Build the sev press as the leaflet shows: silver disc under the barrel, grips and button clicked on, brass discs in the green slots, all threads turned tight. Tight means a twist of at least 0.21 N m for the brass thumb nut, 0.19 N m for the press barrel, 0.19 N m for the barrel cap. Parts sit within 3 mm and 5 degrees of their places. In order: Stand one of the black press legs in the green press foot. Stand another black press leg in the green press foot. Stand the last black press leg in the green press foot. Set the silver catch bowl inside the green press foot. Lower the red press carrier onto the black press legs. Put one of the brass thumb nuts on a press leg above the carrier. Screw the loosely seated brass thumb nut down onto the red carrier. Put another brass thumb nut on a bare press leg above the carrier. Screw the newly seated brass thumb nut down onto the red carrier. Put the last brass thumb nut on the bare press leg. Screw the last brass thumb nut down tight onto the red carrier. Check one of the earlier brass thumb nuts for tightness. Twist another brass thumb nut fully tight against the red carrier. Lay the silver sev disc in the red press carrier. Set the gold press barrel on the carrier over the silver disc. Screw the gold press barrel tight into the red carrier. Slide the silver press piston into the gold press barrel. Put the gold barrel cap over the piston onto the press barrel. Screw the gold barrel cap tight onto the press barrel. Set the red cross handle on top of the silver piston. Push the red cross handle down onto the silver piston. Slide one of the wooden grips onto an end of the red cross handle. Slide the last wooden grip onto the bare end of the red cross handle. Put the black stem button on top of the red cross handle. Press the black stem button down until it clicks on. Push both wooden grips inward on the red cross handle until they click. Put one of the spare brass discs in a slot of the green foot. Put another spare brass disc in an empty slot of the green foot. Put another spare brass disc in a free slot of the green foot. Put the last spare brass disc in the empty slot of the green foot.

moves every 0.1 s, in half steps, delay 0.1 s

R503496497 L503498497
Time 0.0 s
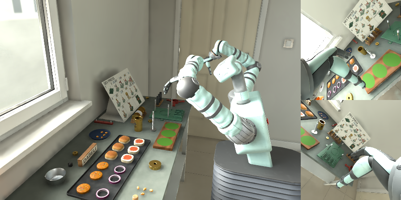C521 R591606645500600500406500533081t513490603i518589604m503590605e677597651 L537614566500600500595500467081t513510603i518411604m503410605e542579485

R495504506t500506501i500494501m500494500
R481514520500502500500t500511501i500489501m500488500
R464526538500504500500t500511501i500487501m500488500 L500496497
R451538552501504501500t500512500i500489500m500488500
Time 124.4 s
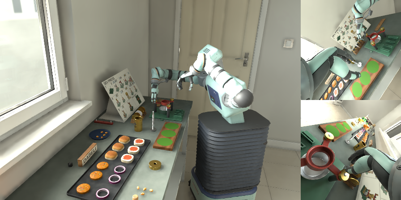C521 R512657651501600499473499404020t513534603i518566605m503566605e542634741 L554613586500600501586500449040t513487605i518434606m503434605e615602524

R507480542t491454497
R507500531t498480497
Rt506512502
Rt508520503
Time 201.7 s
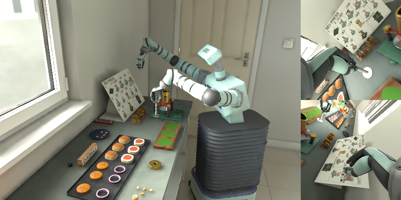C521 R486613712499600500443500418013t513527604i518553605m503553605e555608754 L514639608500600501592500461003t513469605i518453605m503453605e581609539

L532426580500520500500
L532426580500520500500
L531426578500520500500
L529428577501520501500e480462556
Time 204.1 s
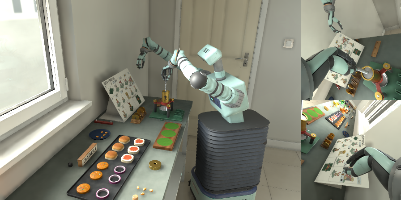C521 R486613713499600500443500418013t513527604i518553605m503553605e555608754 L531621652497600503570505429003t512469604i518454605m503453606e568596565

L504560498t500489497i499505498m501506497
L504558498
L504544498
L503526500
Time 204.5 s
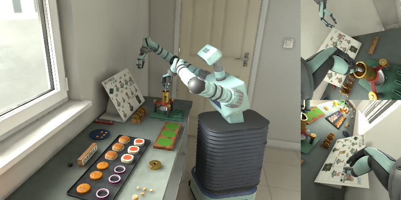C521 R486613713499600500443500418013t513527604i518553605m503553605e555608754 L531634652497600503570505429003t512469605i517454605m504453606e566602563

L501510499
hold
hold
L504496498t500492497i500504499m500504498
L504496498501500501500t500497499i500501499m500502499
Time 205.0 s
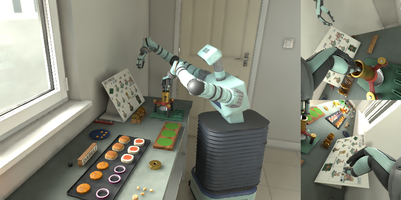C521 R486613713499600500443500418013t513527604i518553605m503553605e555608754 L531636652497600503570505429003t512469605i517454605m504453606e566603562

Lt500501500i500499500m500499500
Lt500501500m500499500
Lt500502500i500498500m500498500
Lt500503500i500498500m500498500
Lt500506500i500494500m500494500
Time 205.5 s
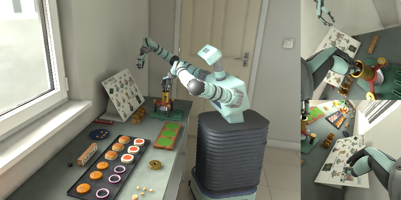C521 R486613713499600500443500418013t513527604i518553605m503553605e555608754 L531636652496600504570505429008t512471605i518452605m503450606e566603562

Lt500507500i500490500m500492499
Li500492500m500494499
Li500497500
Lt500501500
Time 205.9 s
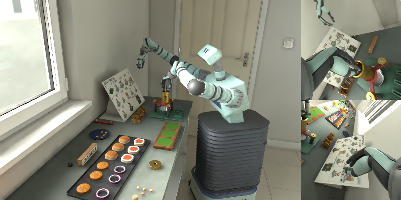C521 R486613713499600500443500418013t513527604i518553605m503553605e555608754 L531636652496600504570505429021t512477605i518443605m503444605e566603562

hold
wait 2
L501478499
L503456497t501502500i500497500m500498500
L504444493t501508500i500492500m500492500
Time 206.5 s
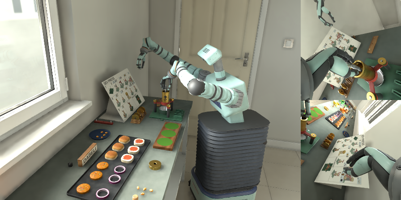C521 R486613713499600500443500418013t513527604i518553605m503553605e555608754 L531634652496600504570505429023t512479605i518444605m503443605e566602562

L501444484500498500500t500513500i500487500m500487500
L498466465500494500500t500517500i500484500m500484500
L494494442500492500500t500493499i500504500m500501500
L492514421499488499500t500491499i500510500m500511500
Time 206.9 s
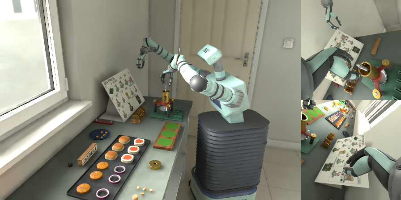C521 R486613713499600500443500418013t513527604i518553605m503553605e555608754 L530625647496600504572505431051t513492605i518429605m503429605e570598558

L490524405499486499500t500487499i500512500m500512500
L490528400500486500500t500495500i500505500m500505500
L491530398500486500500t500497500i500504500m500504500
L489530398499484499500t500501500i500502500m500501500
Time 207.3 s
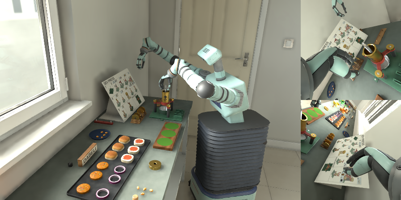C521 R486613712499600500443500418013t513527604i518553605m503553605e555608754 L527631627496600503579505438026t513480604i518441606m503440605e579604543

L489530398499484499500t500499499i500503499m500502499
L490530400499484499500t500505501i500495501m500495501
L490530400499486499500t500516501i500482501m500483501
L489530398499486499500t500524500i500475500m500479501
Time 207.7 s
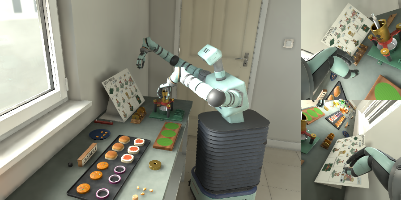C521 R486613712499600500443500418013t513527604i518553605m503553605e555608754 L524638604497600503585504448029t513482605i518441606m503439606e590610531

L487530400499484499500t500520499i500480499m500481499
L489528401499484499500
L489528401499486499500
L490530400499486499500t500502500
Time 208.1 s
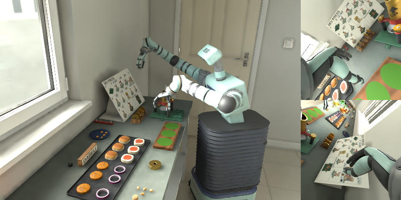C521 R486613712499600500443500418013t513527604i518553605m503553605e555608754 L521645582498600502591503458073t513503604i518417606m503418605e601614525

L490530400499484499500i500499500m500499500e532508486
L489530401499484499500e527506489
L489530401497486500500e518508492
L489530401497486500500
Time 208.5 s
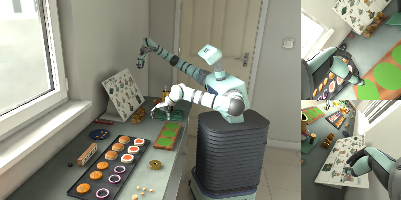C521 R486613712499600500443500418013t513527604i518553605m503553605e555608754 L518653560499600501595502468076t512505604i518416605m503417605e608615522

L489530401500484500500
L489530401500484500500
L490528400499484499500
L490528400499484499500
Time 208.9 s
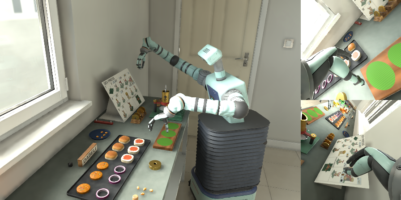C521 R486613712499600500443500418013t513527604i518553605m503553605e555608754 L515660538499600501598501480076t512505604i518416605m503417605e610618520

L489530401497486500500
L487530403497486500500
L489528404497484500500
L489526410497486500500
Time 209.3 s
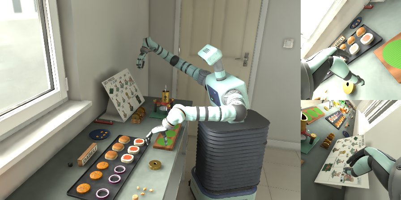C521 R486613712499600500443500418013t513527604i518553605m503553605e555608754 L512667516500600501600500491076t512505604i518416605m503417605e607623521

L491522422500488500500
L494516445500490500500
L496508469497494500500
L498502487
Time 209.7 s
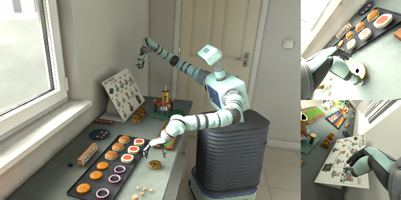C521 R486613712499600500443500418013t513527604i518553605m503553605e555608754 L510672500501600501600499499076t512505604i518416605m503417605e602627522

hold
hold
hold
hold
